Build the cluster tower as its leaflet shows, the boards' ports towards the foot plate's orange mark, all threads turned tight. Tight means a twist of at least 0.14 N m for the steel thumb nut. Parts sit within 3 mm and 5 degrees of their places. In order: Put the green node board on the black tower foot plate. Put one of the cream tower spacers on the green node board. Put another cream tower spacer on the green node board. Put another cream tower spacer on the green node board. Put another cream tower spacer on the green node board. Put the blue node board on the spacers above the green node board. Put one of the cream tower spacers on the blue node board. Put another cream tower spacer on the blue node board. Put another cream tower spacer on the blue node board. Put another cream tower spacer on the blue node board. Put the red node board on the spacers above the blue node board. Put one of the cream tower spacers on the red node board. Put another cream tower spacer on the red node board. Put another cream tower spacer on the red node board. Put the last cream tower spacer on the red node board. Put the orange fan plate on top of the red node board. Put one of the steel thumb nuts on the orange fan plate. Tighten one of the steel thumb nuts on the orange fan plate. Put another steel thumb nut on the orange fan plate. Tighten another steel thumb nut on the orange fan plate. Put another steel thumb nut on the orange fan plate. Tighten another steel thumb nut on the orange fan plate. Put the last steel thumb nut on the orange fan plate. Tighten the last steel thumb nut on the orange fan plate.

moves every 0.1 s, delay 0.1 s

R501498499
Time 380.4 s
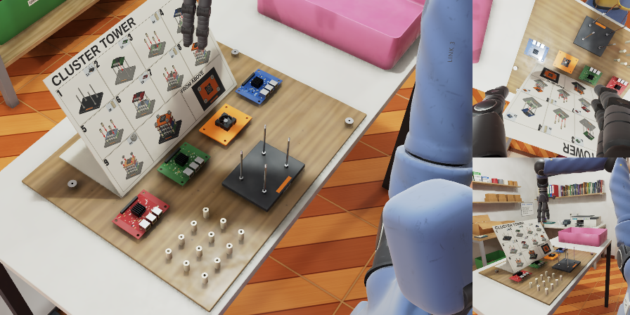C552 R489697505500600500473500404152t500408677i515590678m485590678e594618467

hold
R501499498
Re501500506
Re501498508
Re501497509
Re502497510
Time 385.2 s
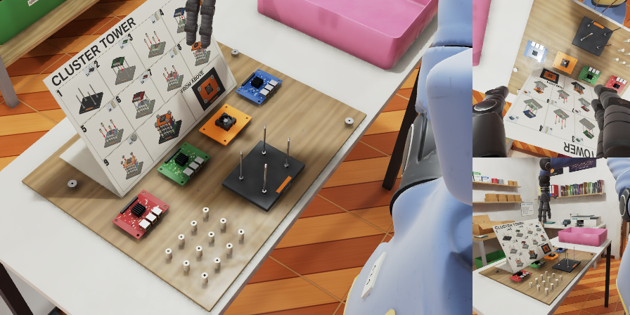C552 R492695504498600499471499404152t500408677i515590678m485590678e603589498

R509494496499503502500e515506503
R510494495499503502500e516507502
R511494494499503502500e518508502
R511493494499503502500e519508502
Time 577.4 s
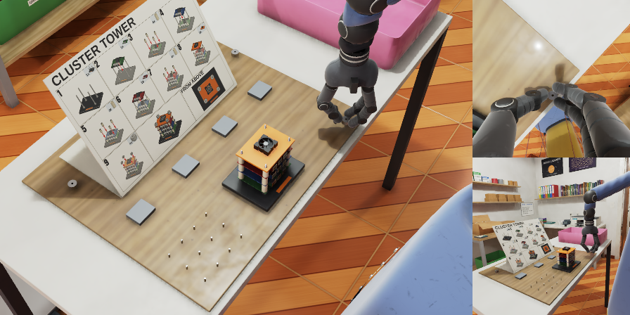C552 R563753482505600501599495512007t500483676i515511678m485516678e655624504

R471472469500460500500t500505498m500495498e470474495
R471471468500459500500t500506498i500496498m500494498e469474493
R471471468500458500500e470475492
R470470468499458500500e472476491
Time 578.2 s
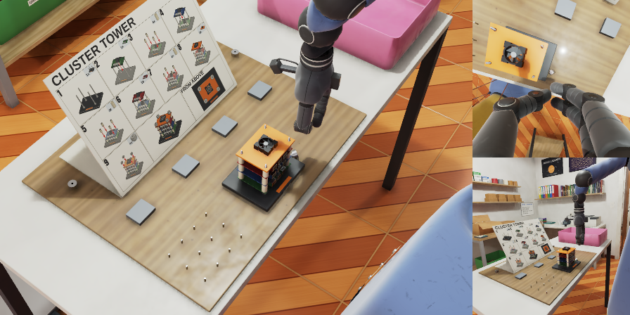C552 R537730456502600505521495598000t500489675i515507677m485510677e626601495

R466490464499458501500m500498501e463488491
R467495465500461500500m500499500e461493493
R473498471500467500500t500503499i500497499m500497499e469497495
R485499484499482501500t500505498i500495498m500495498e487500498
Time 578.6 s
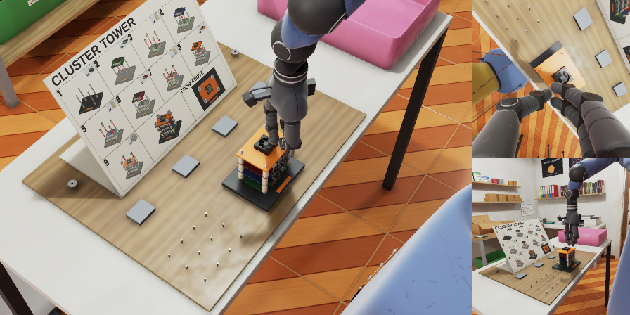C552 R523728441499600505462495592000t500491676i515506678m485508678e608596490

Rt500505498e501502501
hold
R500499499500500500500t500501499i500499499m500499500
R499499500500504500500t500497500i500503500m500503500
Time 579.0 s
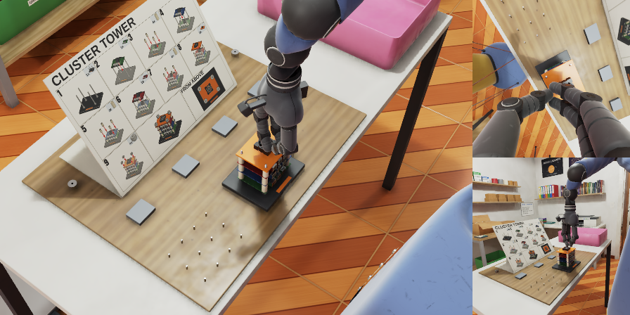C552 R523727441498600504461495592000t500492676i515505677m485506677e608595490

R501499503500511500500t500490501i500511501m500511501
R505499508500521500500t500485501i500517501m500516501
R507499513500531499500t500486501i500515501m500514501e512505506
R508499516499540499500t500492500i500509500e515506507
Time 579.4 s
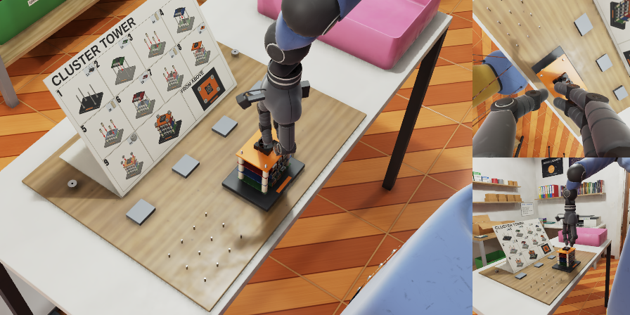C552 R525728446500600504496496600022t500477677i515521678m485521678e610597491

R509499519499545500500e519509509
R510499521499547500500e522511510
R510499520500548500500i500501500e522512509
R510501519500548500500e521513509
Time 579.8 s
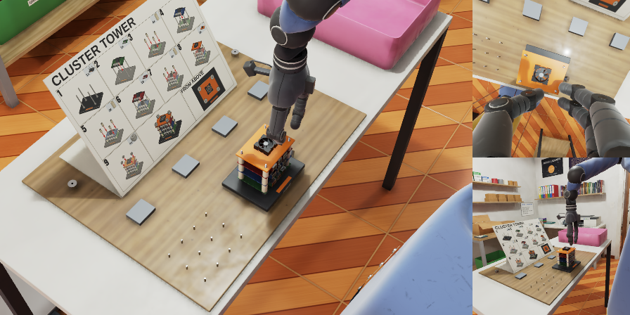C552 R529727454502600502555498584025t500475676i515523678m485523678e619601495

R509503519500548500500e521514510
R508507518500548501500e519515510
R508510516500548501500e517517510
R508513515500546500500e515518511
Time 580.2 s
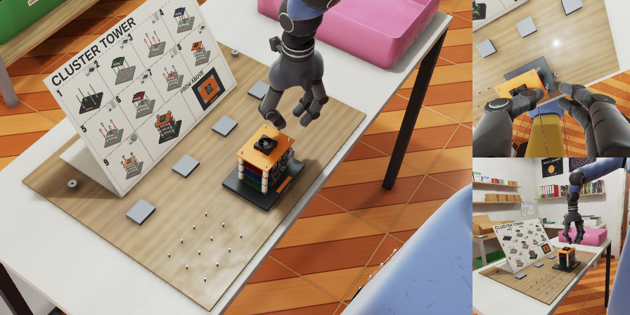C552 R533731462501600500596499527026t500475676i515523678m485523678e627607499

R508515514500544500500e513519510
R506518511501536500500e509519510
R504521508501526500500e504519510
R502525504501515500500e498519510
